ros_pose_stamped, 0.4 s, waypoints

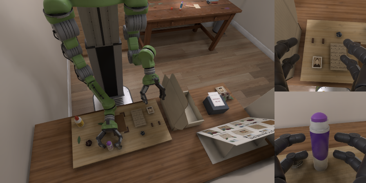R 666 -95 74, 98 -17 -8, -17 -99 0, 48, tips 18 -32 131, 18 32 130, -18 32 130, -18 -32 130. L 500 200 204, 67 2 -75, 3 -100 0, 86, tips 18 51 146, 18 -51 147, -18 -51 147, -18 51 147. Base. Camera 879 -49 899, -53 20 -82, 28 96 6
right_pose: {position: {x: 0.6656, y: -0.0945, z: 0.0744}, orientation: {x: 0.733, y: -0.063, z: 0.675, w: 0.059}}
right_gripper: {position: 0.0478}
right_thumb: {thumb_x: 0.0184, thumb_y: -0.0322, thumb_z: 0.1308}
right_index: {index_x: 0.0184, index_y: 0.0316, index_z: 0.1302}
right_middle: {middle_x: -0.0184, middle_y: 0.0316, middle_z: 0.1302}
right_ring: {ring_x: -0.0184, ring_y: -0.0316, ring_z: 0.1302}
left_pose: {position: {x: 0.5002, y: 0.2000, z: 0.2041}, orientation: {x: -0.934, y: -0.016, z: -0.357, w: 0.006}}
left_gripper: {position: 0.0859}
left_thumb: {thumb_x: 0.0184, thumb_y: 0.0510, thumb_z: 0.1465}
left_index: {index_x: 0.0184, index_y: -0.0509, index_z: 0.1468}
left_middle: {middle_x: -0.0184, middle_y: -0.0509, middle_z: 0.1468}
left_ring: {ring_x: -0.0184, ring_y: 0.0509, ring_z: 0.1468}
base: {forward: 0.0000, left: 0.0000, turn_left: 0.000}

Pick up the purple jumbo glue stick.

right_pose: {position: {x: 0.6653, y: -0.0944, z: 0.0736}, orientation: {x: 0.734, y: -0.063, z: 0.674, w: 0.059}}
right_gripper: {position: 0.0314}
right_thumb: {thumb_x: 0.0184, thumb_y: -0.0226, thumb_z: 0.1308}
right_index: {index_x: 0.0184, index_y: 0.0215, index_z: 0.1302}
right_middle: {middle_x: -0.0184, middle_y: 0.0215, middle_z: 0.1302}
right_ring: {ring_x: -0.0184, ring_y: -0.0214, ring_z: 0.1302}
left_pose: {position: {x: 0.5001, y: 0.1997, z: 0.2042}, orientation: {x: -0.933, y: -0.020, z: -0.360, w: 0.004}}
left_gripper: {position: 0.0860}
left_thumb: {thumb_x: 0.0184, thumb_y: 0.0508, thumb_z: 0.1465}
left_index: {index_x: 0.0184, index_y: -0.0512, index_z: 0.1468}
left_middle: {middle_x: -0.0184, middle_y: -0.0512, middle_z: 0.1468}
left_ring: {ring_x: -0.0184, ring_y: 0.0512, ring_z: 0.1468}
base: {forward: 0.0001, left: 0.0003, turn_left: -0.001}
